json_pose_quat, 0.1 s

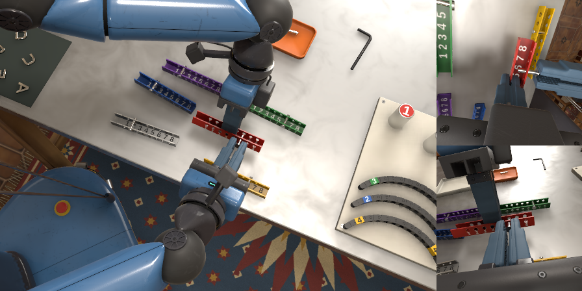R 499 -92 78, 71 57 -41, 63 -78 0, 8. L 514 -45 64, -31 -25 -92, -71 -57 40, 2. Camera 346 -296 792, 17 29 -94, 90 -44 3
{"right": {"position": [0.499, -0.092, 0.078], "rotation": [0.181, -0.790, -0.279, -0.514], "gripper": 0.008}, "left": {"position": [0.514, -0.045, 0.064], "rotation": [0.185, 0.883, -0.423, -0.090], "gripper": 0.002}}

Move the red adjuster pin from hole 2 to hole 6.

{"right": {"position": [0.504, -0.089, 0.076], "rotation": [0.182, -0.790, -0.280, -0.514], "gripper": 0.000}, "left": {"position": [0.514, -0.046, 0.064], "rotation": [0.186, 0.882, -0.423, -0.089], "gripper": 0.000}}
